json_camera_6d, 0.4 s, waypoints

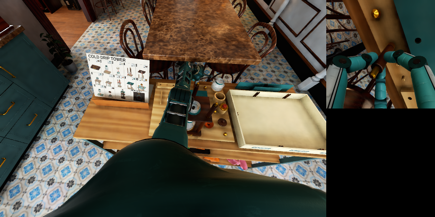R 243 -205 873, 25 23 94, -82 56 8, 14, tips 0 -14 151, 13 8 151, -14 8 151. Base. Head -11 59. Camera 737, 0 -52 -85
{"arm": {"position": [0.243, -0.205, 0.873], "rotation": [0.513, 0.792, -0.332, -0.822, 0.565, 0.076], "gripper": 0.014, "thumb": [0.000, -0.014, 0.151], "index": [0.013, 0.008, 0.151], "middle": [-0.014, 0.008, 0.151]}, "base": [0.000, 0.000, 0.000], "head": [-0.191, 1.024]}

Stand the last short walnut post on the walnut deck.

{"arm": {"position": [0.243, -0.256, 0.790], "rotation": [0.514, 0.792, -0.331, -0.821, 0.566, 0.079], "gripper": 0.020, "thumb": [0.000, 0.011, 0.134], "index": [-0.019, -0.011, 0.124], "middle": [0.018, -0.011, 0.124]}, "base": [0.000, 0.000, 0.000], "head": [-0.191, 1.024]}
